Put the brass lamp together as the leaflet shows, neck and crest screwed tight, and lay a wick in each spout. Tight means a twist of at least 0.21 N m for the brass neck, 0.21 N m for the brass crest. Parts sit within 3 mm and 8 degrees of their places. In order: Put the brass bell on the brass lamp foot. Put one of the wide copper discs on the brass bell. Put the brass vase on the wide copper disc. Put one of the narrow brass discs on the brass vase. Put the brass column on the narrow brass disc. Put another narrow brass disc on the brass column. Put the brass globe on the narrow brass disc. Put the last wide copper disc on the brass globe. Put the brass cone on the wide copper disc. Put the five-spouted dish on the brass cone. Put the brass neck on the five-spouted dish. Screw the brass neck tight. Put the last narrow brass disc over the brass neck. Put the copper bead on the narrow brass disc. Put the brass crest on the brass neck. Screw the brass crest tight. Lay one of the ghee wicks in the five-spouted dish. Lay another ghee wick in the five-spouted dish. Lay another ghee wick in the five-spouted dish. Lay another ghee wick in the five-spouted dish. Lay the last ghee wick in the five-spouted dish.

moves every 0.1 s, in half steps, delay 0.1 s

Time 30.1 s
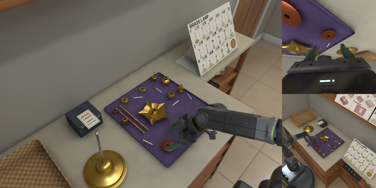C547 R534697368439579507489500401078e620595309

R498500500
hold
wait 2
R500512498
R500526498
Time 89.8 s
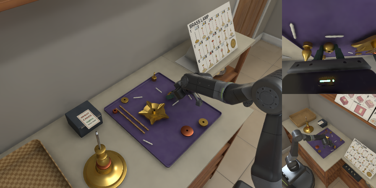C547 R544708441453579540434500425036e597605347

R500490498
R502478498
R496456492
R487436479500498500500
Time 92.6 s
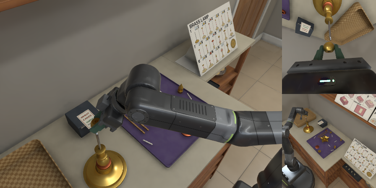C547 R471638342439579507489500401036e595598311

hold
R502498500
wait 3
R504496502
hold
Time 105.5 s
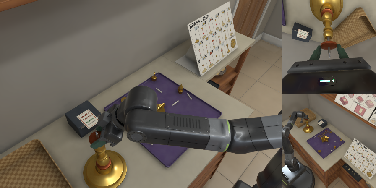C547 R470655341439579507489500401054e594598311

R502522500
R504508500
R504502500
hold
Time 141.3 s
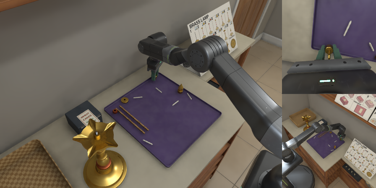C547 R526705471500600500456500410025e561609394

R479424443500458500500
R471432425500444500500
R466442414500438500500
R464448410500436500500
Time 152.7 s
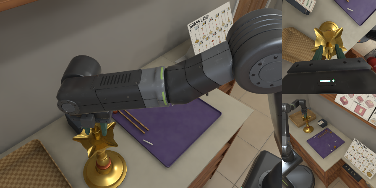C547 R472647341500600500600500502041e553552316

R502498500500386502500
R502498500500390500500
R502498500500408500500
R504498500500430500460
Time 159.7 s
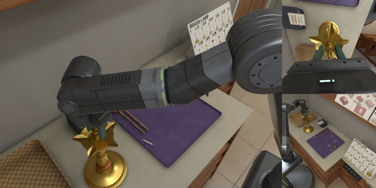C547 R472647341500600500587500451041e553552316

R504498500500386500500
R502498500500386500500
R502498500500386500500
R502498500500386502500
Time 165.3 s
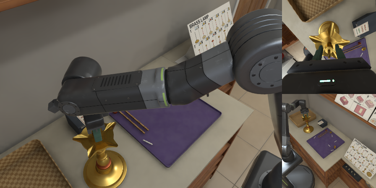C547 R472647341500600500460500592041e553552316

R504498500500398500500
R502498500500388500500
R502498500500386500500
R502498502500386500500
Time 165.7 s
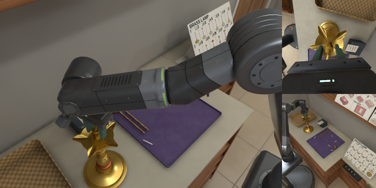C547 R472647341500600500408500540041e553552316

R504498502500386500500
R504498500500386500500
R504498500500386500500
R502498500500386500500
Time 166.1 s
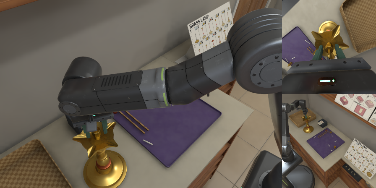C547 R472647341500600500409500459041e554552316

R502498500500386500500
R502498500500386500500
R504498500500386500500
R504498500500386500500
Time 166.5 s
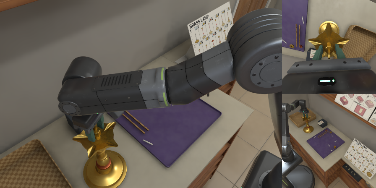C547 R472647341500600500470500405041e554552316

R504498500500386500500
R502498500500386500500
R502498500500386500500
R502498500500386500500
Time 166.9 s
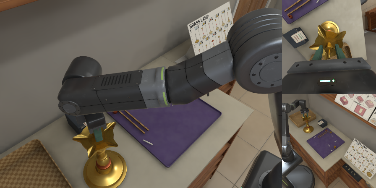C547 R472647341500600500551500414041e553552316

R504498500502386500500
R504498500502386500500
R504498500500386500500
R502498500500386500500
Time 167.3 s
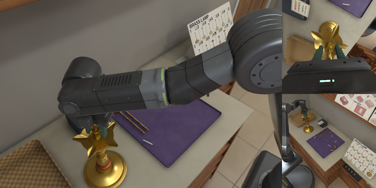C547 R472647341500600500598500480041e553552316

R502498502500386500500
R502498500500386500500
R504498500500390500500
R504498500500408500500
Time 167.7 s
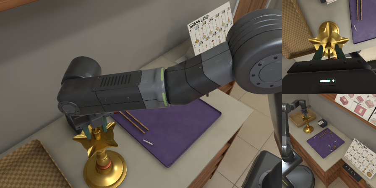C547 R472647341500600500580500560041e553552316

R502498500500430500460
R502498500498460500500
hold
hold
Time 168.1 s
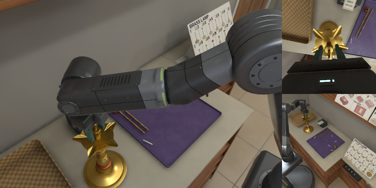C547 R472647341500600500548500588041e553552316

hold
hold
R504498500502504502500
R504498500502526502500
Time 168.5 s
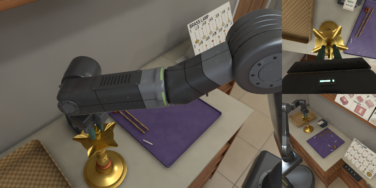C547 R472647341500600500548500588025e553552316

R504498500500552500500
R504498500500582500500
R504498500500604500500
R504498500500612500500
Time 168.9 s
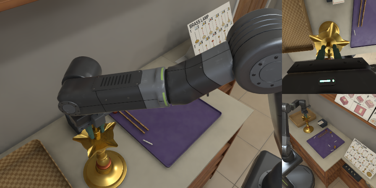C547 R472647341500600500582500558025e553552316

R504498500500614500500
R504498500500614500500
R504498500500614500500
R504498500500614500500
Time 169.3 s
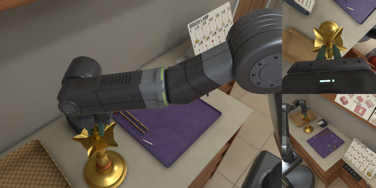C547 R472647341500600500598500478025e553552316

R504498500500614500500
R504500500500614500500
R504500500500614500500
R504500500500614500500
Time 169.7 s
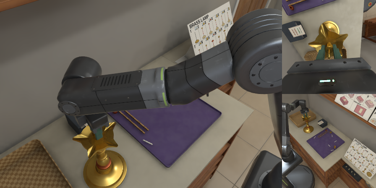C547 R472647341500600500549500413025e553552316

R504500500500614500500
R504500500500614500500
R504500500500614500500
R504500500500614500500
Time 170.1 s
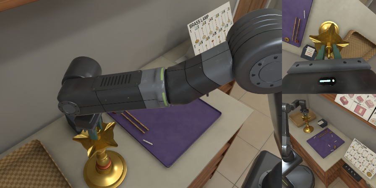C547 R472647341500600500468500405025e553552316

R504500500500616500500
R504500500500616500500
R504500500500614500500
R504500500500614500500
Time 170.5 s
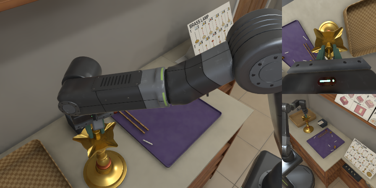C547 R472647341500600500408500461025e553552316

R504500500500614500500
R504500500500614500500
R504500500500614500500
R504500500500614500500
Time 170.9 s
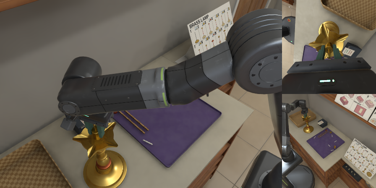C547 R472647341500600500410500543025e553552316

R504500500500610500500
R504500500500594500500
R504500500500570500500
R504500500500538500500
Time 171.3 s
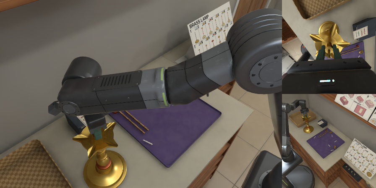C547 R472647341500600500462500592025e553552316

R504500500500514500500
hold
hold
R504500500500500500516
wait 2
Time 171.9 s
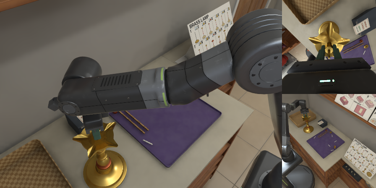C547 R472647341500600500473500596025e553552316

R504500500500498500500
hold
hold
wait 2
R502496500500496500500
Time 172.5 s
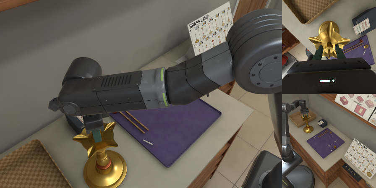C547 R472648341500600500472500596041e553552316

R502496500500474500500
R502498500500446500500
R502498500500418500500
R502498500500396500500
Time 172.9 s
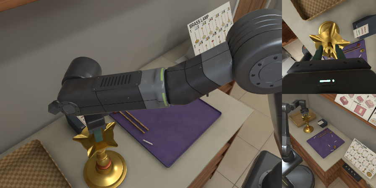C547 R472648341500600500454500589041e553552316

R504498500500386500500
R504498500500384500500
R502498502500386500500
R502498502500386500500
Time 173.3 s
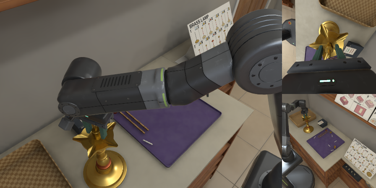C547 R472647341500600500404500529041e553552316

R504498500498384500500
R504498500498384500500
R502498500500384500500
R502498500500386500500
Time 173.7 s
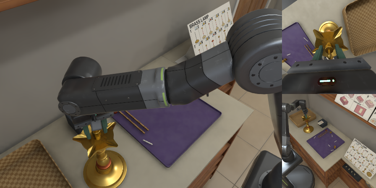C547 R472647341500600500415500448041e553552316

R504498500500386500500
R504498500500384500500
R502498500500384500500
R502498500500384500500
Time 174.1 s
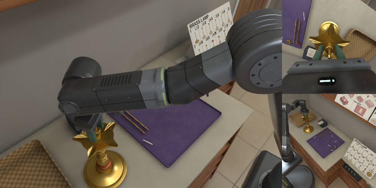C547 R472647341500600500483500401041e553552316

R504500500500384500500
R504498500500386500500
R502498500500386500500
R502498500500384500500
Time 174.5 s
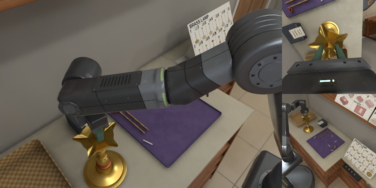C547 R472648341500600500563500422041e553552316

R504498500500384500500
R504498500500388502500
R502498500500406502500
R502498500500430500460
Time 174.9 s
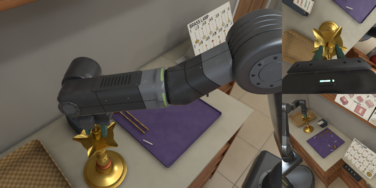C547 R472648341500600500599500485041e553552316

R502498500500462500500
R504498500500486500500
hold
hold
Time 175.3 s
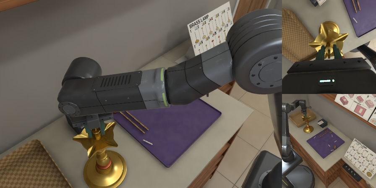C547 R472648341500600500596500528026e553552316

hold
R504498502500504500500
R504498502500526500500
R504498500500552500500
R504498500500580500500
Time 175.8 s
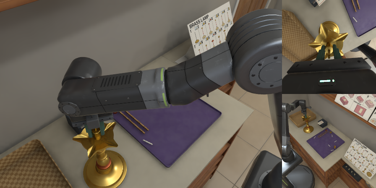C547 R472648341500600500598500521025e553552316

R504498500500600500500
R504498500500608500500
R504498500500610500500
R504498500500610500500
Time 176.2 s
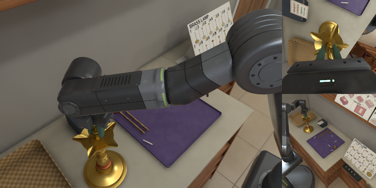C547 R472648341500600500590500456025e553552316

R504498500500610500500
R504498500500610500500
R504498500500612500500
R504498500500612500500
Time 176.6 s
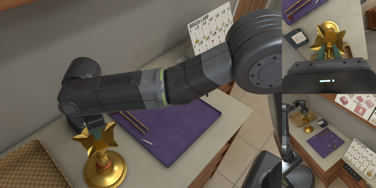C547 R472648341500600500530500404025e553552316

R504498500500610500500
R504498500500610500500
R504498500500610500500
R504498500500612500500
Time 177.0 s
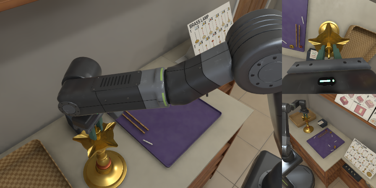C547 R472648341500600500451500413025e553552316

R504498500500612500500
R504498500500610500500
R504498500500608500500
R504498500500592500500
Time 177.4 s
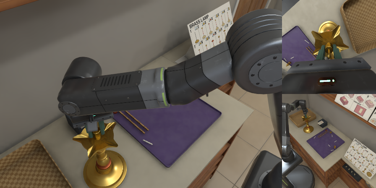C547 R472648341500600500403500476025e553552316

R504498500500570500500
R504498500500540500500
hold
hold
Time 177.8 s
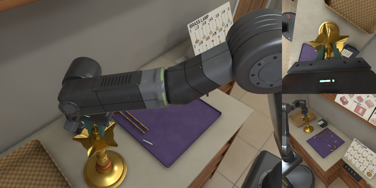C547 R472648341500600500403500526025e553552316

hold
R504498500500514500500
R504498500500528500500
R504498500500536500500
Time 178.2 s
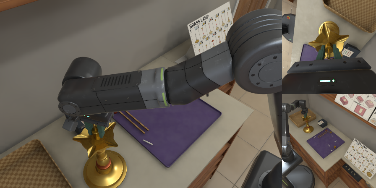C547 R472648341500600500405500530025e553552316

R504498500500534500500
R504498500500522500500
hold
hold
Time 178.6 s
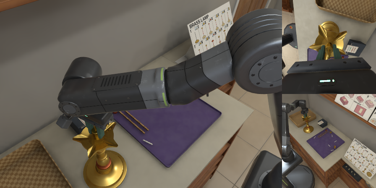C547 R472648341500600500412500548025e553552316

R504498500500502500516
hold
hold
hold
R502498500
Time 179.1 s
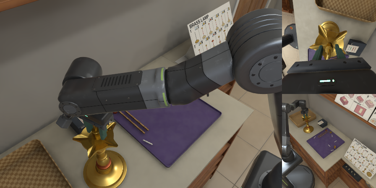C547 R472648341500600500413500549041e553552316

hold
R502496500
R502484500
R502468500
R504448500
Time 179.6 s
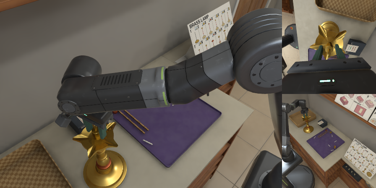C547 R472646341500600500413500549041e554552316

R504434502
R504440506
R505462516500496500519
R508494536500488500500
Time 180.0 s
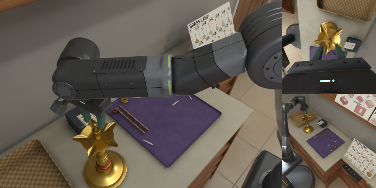C547 R472634342500600500413500549041e557549316

R511520557500482500500
R515546577500476500500
R518562589500472500500
R520572595500470500500
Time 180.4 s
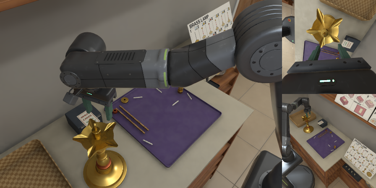C547 R474640355500600500407500536060e556550321

R518570597500468500500
R518570597502468500500
R518572597502470502500
R518572595500470502500
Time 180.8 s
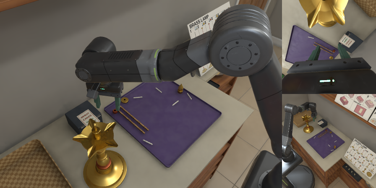C547 R478656376500600500401500513060e551557332

R518570595500470500500
R518572595502470500500
R518572595502470500500
R518572597500468500500
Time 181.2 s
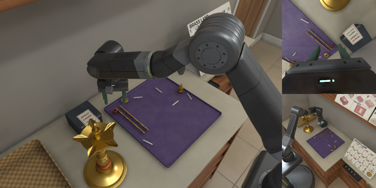C547 R481672396500600500400500491060e546567344

R518572597500468500500
R518572595502470502500
R516570593502470502500
R516564587500472500500
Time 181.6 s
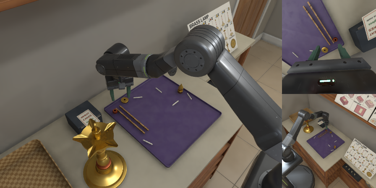C547 R484687417500600500405500468060e542581358

R515556577500476500500
R510540554502482502500
R507524532502490500500
R503510514502496500500
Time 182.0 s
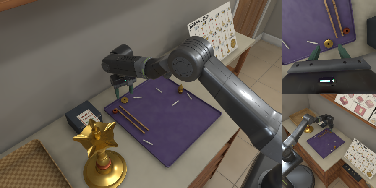C547 R486698431500600500412500453060e541596369

hold
hold
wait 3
R500498496
hold
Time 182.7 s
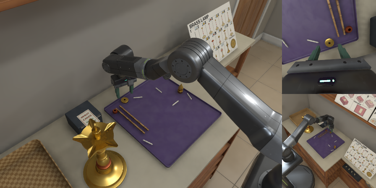C547 R487699433500600500412500453060e541598370

hold
hold
R500508498
R500522498
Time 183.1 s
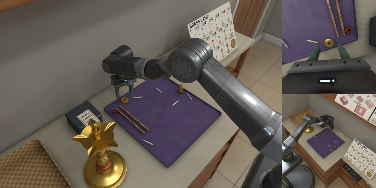C547 R486699432500600500412500453060e541598370

R500540498
R500548498
R502538498
R502524498
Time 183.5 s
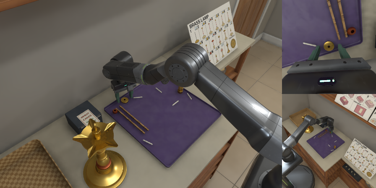C547 R486708432500600500412500453060e539603371

R502510500
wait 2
R502498498500500500460
R502498498500500500460
R500498498500500500460
